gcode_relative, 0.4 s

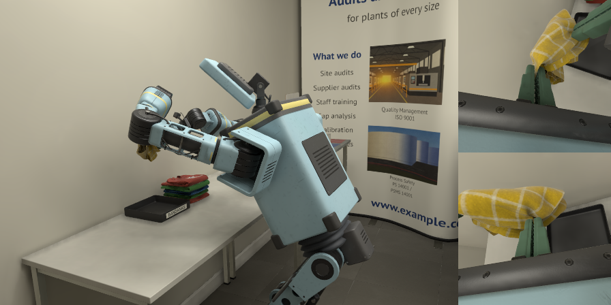R 621 -1 317, 76 33 -55, 14 -92 -36, 2. L 636 75 393, 68 -20 -70, -72 1 -70, 4. Base. Camera -530 1349 616, 50 -85 -19, -87 -50 -4

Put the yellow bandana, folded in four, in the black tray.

T1 G91 G1 X-1.9 Y3.5 Z-1.6 A0.0 B0.0 C0.0 S44.9
T2 G91 G1 X0.0 Y0.0 Z0.0 A0.0 B0.0 C0.0 S4.0
